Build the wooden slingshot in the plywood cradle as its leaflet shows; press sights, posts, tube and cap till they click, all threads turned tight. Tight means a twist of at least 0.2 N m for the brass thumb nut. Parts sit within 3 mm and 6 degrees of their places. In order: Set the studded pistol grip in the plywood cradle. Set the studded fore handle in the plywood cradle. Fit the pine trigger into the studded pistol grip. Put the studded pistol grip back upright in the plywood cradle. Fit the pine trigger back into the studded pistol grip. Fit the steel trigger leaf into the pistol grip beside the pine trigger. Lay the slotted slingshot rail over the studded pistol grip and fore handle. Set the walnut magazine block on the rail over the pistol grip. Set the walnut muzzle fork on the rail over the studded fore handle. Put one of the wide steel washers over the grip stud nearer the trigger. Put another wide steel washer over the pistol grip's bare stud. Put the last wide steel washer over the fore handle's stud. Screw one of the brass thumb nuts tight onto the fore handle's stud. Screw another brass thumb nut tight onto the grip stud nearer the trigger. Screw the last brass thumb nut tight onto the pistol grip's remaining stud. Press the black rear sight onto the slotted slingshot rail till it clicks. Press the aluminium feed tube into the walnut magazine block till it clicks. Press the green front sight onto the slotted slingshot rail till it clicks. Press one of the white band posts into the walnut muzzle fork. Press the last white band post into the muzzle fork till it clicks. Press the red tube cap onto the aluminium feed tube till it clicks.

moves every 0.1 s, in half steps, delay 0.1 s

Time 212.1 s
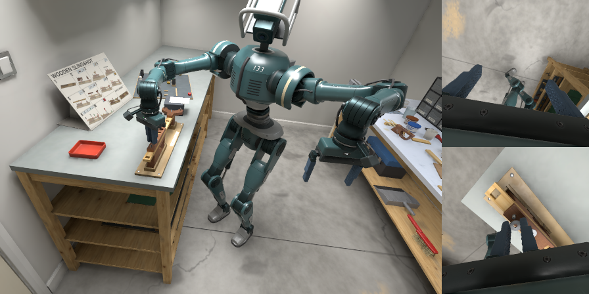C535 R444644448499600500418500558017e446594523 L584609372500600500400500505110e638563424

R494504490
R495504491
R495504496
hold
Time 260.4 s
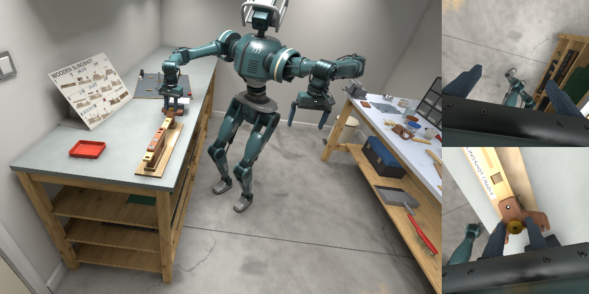C535 R451647526500600500400500505035e454598601 L592609448500600500400500505110e646563500

R500500500498388501500
R500498500500386500500
R500500500500386500500e501500497
R500500500500388500500
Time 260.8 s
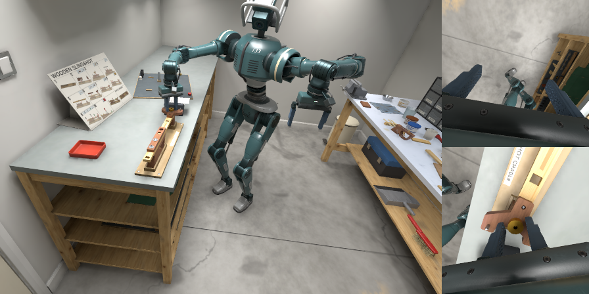C535 R451647526500600500428500430035e453597601 L592609448500600500400500505110e646563500

R500502500500388500500
R499500498498388501500
R502500499498388501500
R500500500500386500500
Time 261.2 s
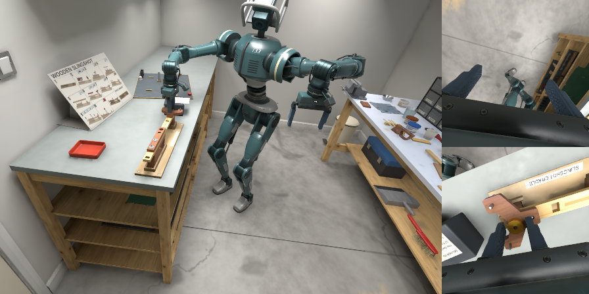C535 R451647526500600500502500400035e453596601 L592609448500600500400500505110e646563500

R498500501500386500500
R500498500498388501500
R500500500498388501500
R500500500501402502479
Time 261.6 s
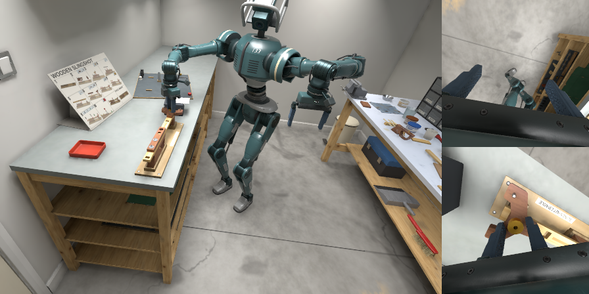C535 R451647526500600500575500434035e453594601 L592609448500600500400500505110e646563500

R500500500500480500500
R500500500500562500500
R500500500500606500500
R500500500502614499500
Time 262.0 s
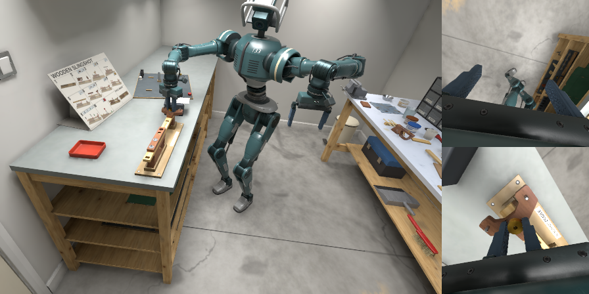C535 R451647526500600500573500432023e453594601 L592609448500600500400500505110e646563500

R500500500502614499500
R500500500500614500500
R500500500500616500500
R500500500499616498500e501514502
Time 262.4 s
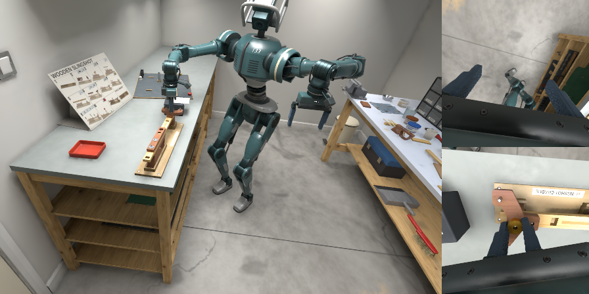C535 R451647526499600500499500400023e453595601 L592609448500600500400500505110e646563500

R500500500499614498500
R500500500501614497500
R500502500502614499500
R500502500500614500500
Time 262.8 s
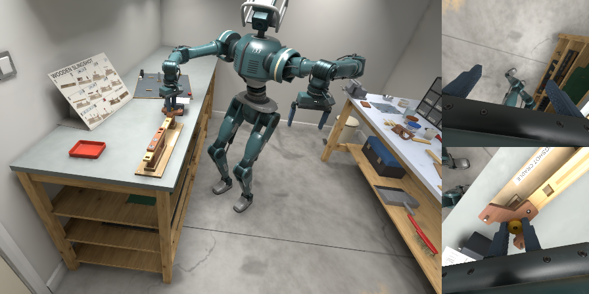C535 R451647526500600500425500434023e454597600 L592609448500600500400500505110e646563500

R500502500500614500500
R500500500499614498500
R500500500499614498500
R500502500500614500500
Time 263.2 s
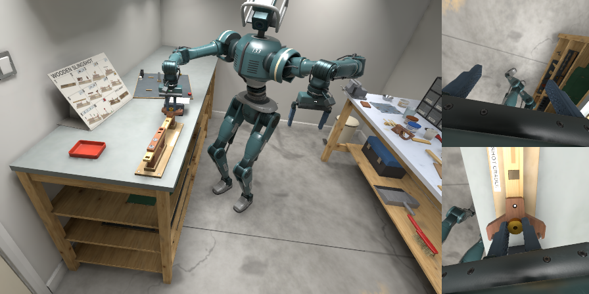C535 R451647526500600500401500511023e454599601 L592609448500600500400500505110e646563500

R500502500500616500500
R500502500500616500500e504518500
R499502498500614500500
R499502498500614500500
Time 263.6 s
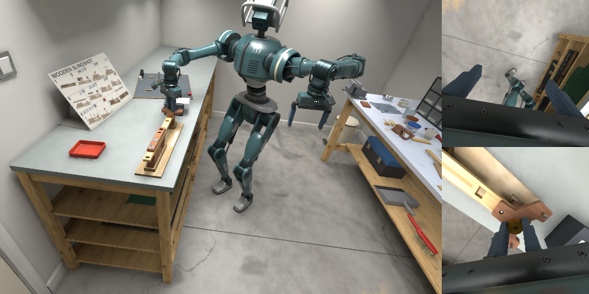C535 R451647526500600500441500581023e455601600 L592609448500600500400500505110e646563500

R499502498500614500500
R498500501500614500500
R498500501500614500500
R498500501500616500500
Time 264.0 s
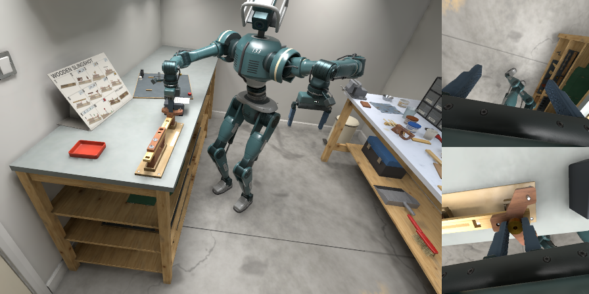C535 R451647526500600501520499598023e456603600 L592609448500600500400500505110e646563500

R498502501500616500500
R498502501500612500500
R499502498501604502500
R499502498501590502500
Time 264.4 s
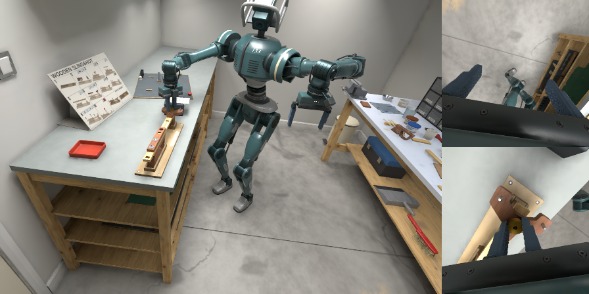C535 R451647526500600500586500552023e456606599 L592609448500600500400500505110e646563500

R498500501500556500500
hold
hold
R500500500501500502500
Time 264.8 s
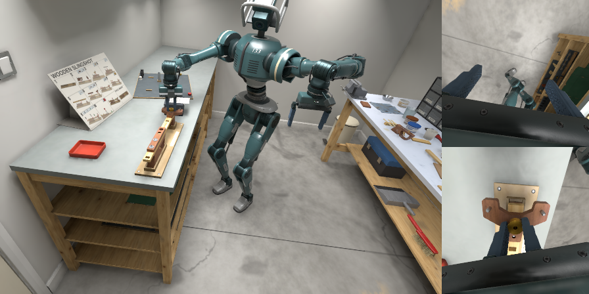C535 R451647526501600500598500521023e457607600 L592609448500600500400500505110e646563500

hold
R497500499501492502512
R498500501500454500500e501500497
R500500500500412500500
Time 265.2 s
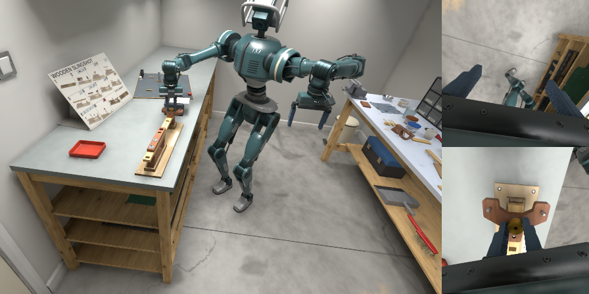C535 R451647526500600500597500526034e457606599 L592609448500600500400500505110e646563500

R502500499498392501500
R500500500498388501500
R500500500498388501500
R500500500501388502500
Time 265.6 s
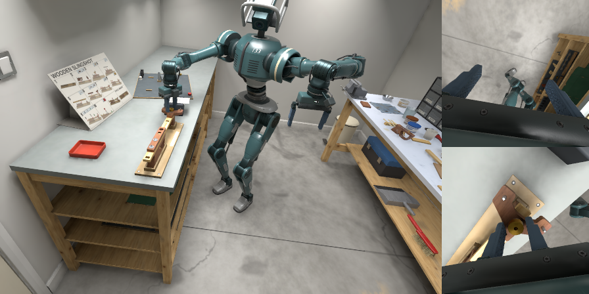C535 R451647526500600500551500586035e456604600 L592609448500600500400500505110e646563500

R500500500501386502500
R502500499498386501500
R500500500498388501500
R500500500500388500500
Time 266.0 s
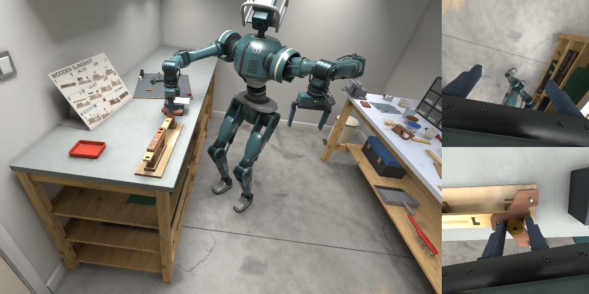C535 R451647526500600500471500596035e455601600 L592609448500600500400500505110e646563500

R500500500500388500500
R500500500500388500500
R500500500498386501500
R500500500498386501500
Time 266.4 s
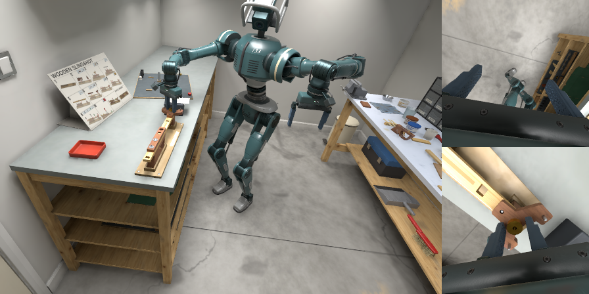C535 R451647526500600500410500544035e454599601 L592609448500600500400500505110e646563500

R500500500500388500500
R500500500500388500500
R500500500500388500500
R500498500498386501500
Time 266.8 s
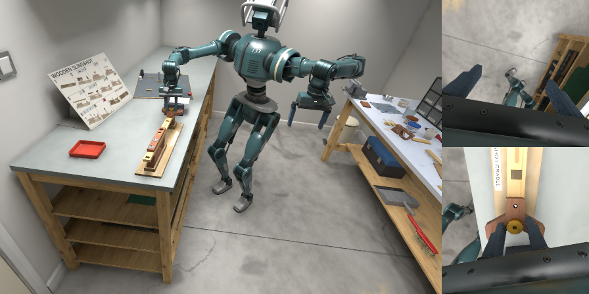C535 R451648526500600500407500464035e454597601 L592609448500600500400500505110e646563500

R500500500498386501500
R500500500500388500500
R500500500500388500500
R500500500498388501500
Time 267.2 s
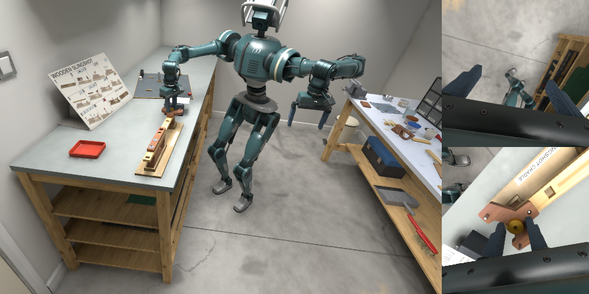C535 R451647526500600500463500407035e453596601 L592609448500600500400500505110e646563500

R500500500498388501500
R500500500501388502500
R500500500501386502500
R500500500500386500500
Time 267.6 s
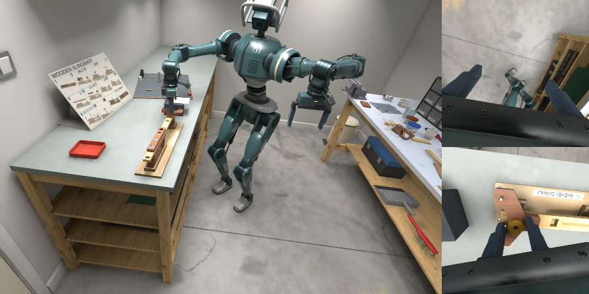C535 R451647526499600500542501409035e453594601 L592609448500600500400500505110e646563500

R500500500500388500500
R500500500500404500479
R500500500500478500500
R500500500500562500500e501512502
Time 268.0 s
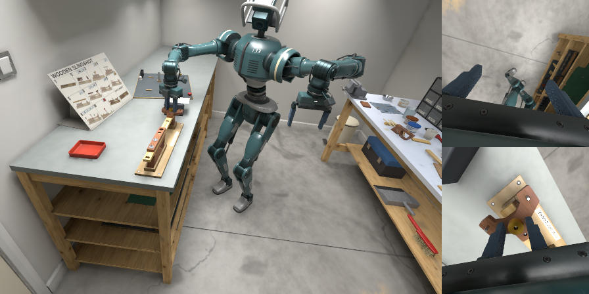C535 R451647526500600500591500459027e453593601 L592609448500600500400500505110e646563500

R500500500500606500500
R500500500500614500500
R500500500500614500500
R500500500500614500500
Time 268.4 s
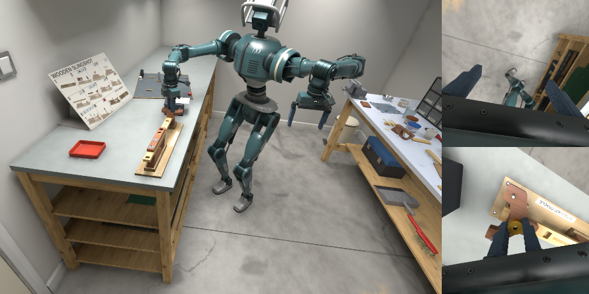C535 R451647526499600500540500409023e453595601 L592609448500600500400500505110e646563500

R500500500499616498500
R500500500499616498500
R500500500499614498500
R500500500500614500500
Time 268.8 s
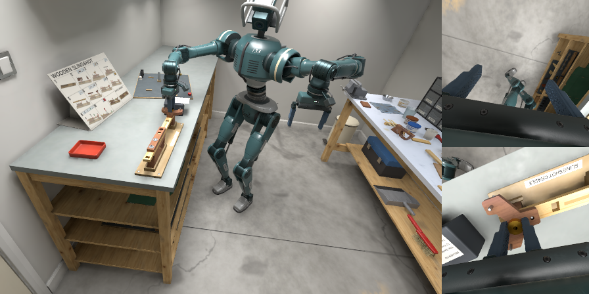C535 R451647526500600500459500409023e453597601 L592609448500600500400500505110e646563500

R500500500500614500500
R500500500500614500500
R500500500500614500500
R500500500500614500500
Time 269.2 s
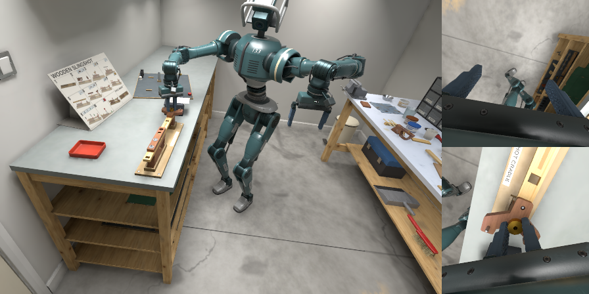C535 R451647526499600500405500469023e454598601 L592609448500600500400500505110e646563500

R499500498499616498500
R499500498499616498500e503514498
R500500500500614500500
R500500500500614500500
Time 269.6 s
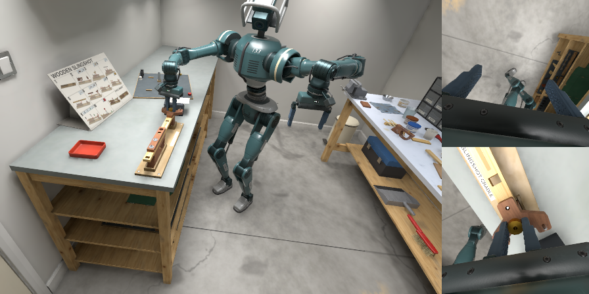C535 R451648526500600500413500550023e454600600 L592609448500600500400500505110e646563500

R500500500500614500500
R500500500500612500500
R500500500500594500500
R498500501499574498500
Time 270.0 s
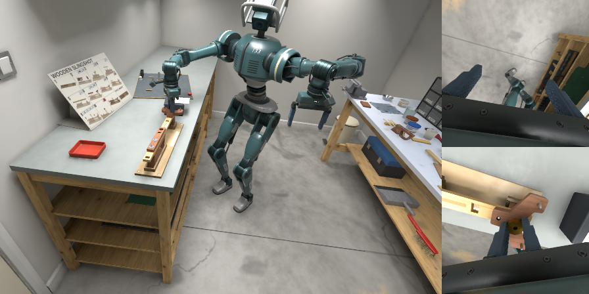C535 R451648526499600500476499597023e455602600 L592609448500600500400500505110e646563500

R498500501499564498500
R500500500500562500500
R500500500500562500500
R500500500500562500500
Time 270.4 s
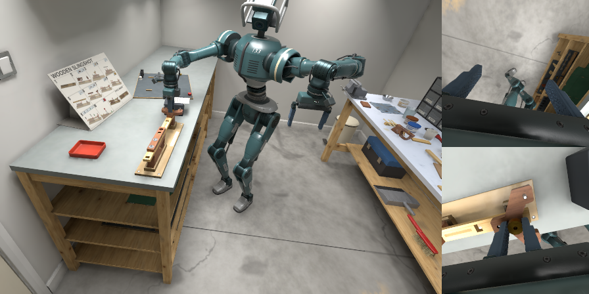C535 R451648526500600501523499597023e455603600 L592609448500600500400500505110e646563500

R498500501500562500500e504514500
R500500500500562500500
R500500500500562500500
R500500500500560500500
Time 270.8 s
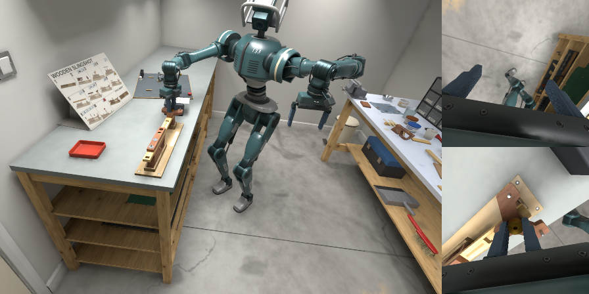C535 R451648526500600501563500578023e456605599 L592609448500600500400500505110e646563500

R500500500500548500500
R500500500500498500500
hold
hold
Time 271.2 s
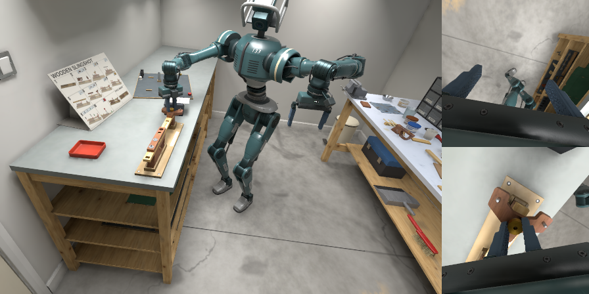C535 R451648526500600500575500566023e456605599 L592609448500600500400500505110e646563500

hold
hold
R500500500500496500512
hold
R500500500500498500500
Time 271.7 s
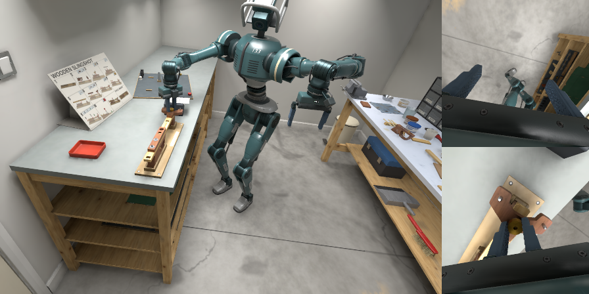C535 R451648526500600501574500567028e456605599 L592609448500600500400500505110e646563500

hold
hold
R500488500
R501472502500500500504
